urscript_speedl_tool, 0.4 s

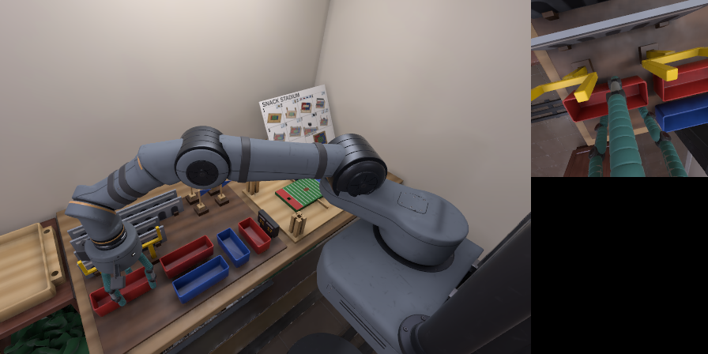R -299 674 353, 1 100 0, 38 0 93, 73. Base. Camera 719, 4 63 78, 100 -6 0

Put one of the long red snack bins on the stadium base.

speedl(in_tool([-0.002, 0.006, -0.190, 0.00, 0.00, 0.00]), a=5)
rq_move(118)
set_base([0.000, 0.000, 0.000])
